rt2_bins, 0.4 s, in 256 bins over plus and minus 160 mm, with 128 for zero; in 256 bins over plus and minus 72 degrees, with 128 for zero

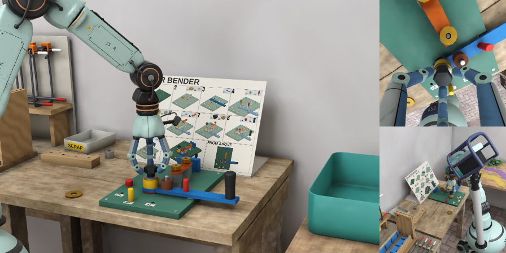R 319 -270 71, 0 -1 -100, -88 -47 1, 42, tips 0 -29 147, 25 15 146, -25 14 147. Base. Camera -929 -970 570, 88 41 -26, 42 -91 -2

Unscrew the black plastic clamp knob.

0 128 128 128 128 128 128 206 128 132 128 126 127 128 131 125 128 128 128 128
